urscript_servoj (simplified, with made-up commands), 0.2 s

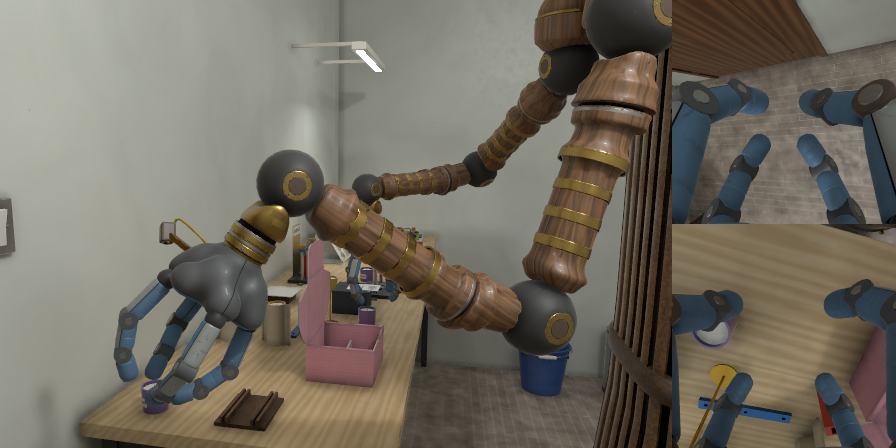R joints 68 58 -108 111 57 -91 -10, 532 -289 126, -9 -3 -100, 51 86 -7, 99, tips 0 -60 179, 59 0 179, 0 59 179, -59 0 179. L joints 26 12 3 113 0 -89 94, 659 561 241, 50 28 -82, 55 -84 5, 44, tips 0 32 179, 32 0 179, 0 -32 179, -32 0 179. Torso joints 524. Base. Camera 316 1092 514, 23 -96 -14, -97 -23 0
right: servoj([1.1808, 1.0134, -1.8768, 1.9377, 0.9898, -1.5969, -0.1708])
right: rq_move(126)
right: set_thumb([0.000, -0.060, 0.179])
right: set_index([0.059, 0.000, 0.179])
right: set_middle([0.000, 0.059, 0.179])
right: set_ring([-0.059, 0.000, 0.179])
left: servoj([0.4621, 0.2072, 0.0542, 1.9712, -0.0023, -1.5605, 1.6457])
left: rq_move(197)
left: set_thumb([0.000, 0.032, 0.179])
left: set_index([0.032, 0.000, 0.179])
left: set_middle([0.000, -0.032, 0.179])
left: set_ring([-0.032, 0.000, 0.179])
set_torso([0.524])
set_base([0.000, 0.000, 0.0000])

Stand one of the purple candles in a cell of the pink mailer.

right: servoj([1.2317, 1.0652, -1.8907, 1.9016, 1.0368, -1.5732, -0.2930])
right: rq_move(125)
left: servoj([0.4618, 0.2074, 0.0539, 1.9708, -0.0036, -1.5604, 1.6461])
set_base([0.000, 0.000, 0.0002])
